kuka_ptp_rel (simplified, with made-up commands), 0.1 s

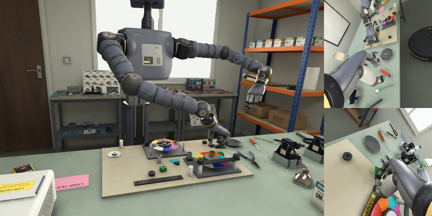R joints 59 -1 -92 60 77 -38 -30, 505 166 38, 9 -1 -100, 8 100 0, 4, tips 18 32 106, 18 60 108, 6 44 68, -10 41 61, -21 40 55. L joints 57 89 -77 84 132 -65 -91, 402 499 187, 0 0 -100, -34 94 0, 34, tips 15 -22 125, 23 -71 125, 7 -72 125, -9 -40 66, -21 -39 59. Torso joints 778. Base. Camera 1148 -489 444, -85 47 -24, 47 88 3

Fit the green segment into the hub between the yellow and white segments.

R: PTP_REL {A1 0.98, A2 2.78, A3 1.31, A4 2.68, A5 5.36, A6 -4.47, A7 -9.64}
R: GRIP(2.3)
L: PTP_REL {A1 -0.01, A2 -0.01, A3 -0.01, A4 -0.09, A5 0.06, A6 -0.03, A7 -0.09}
L: GRIP(34.0)
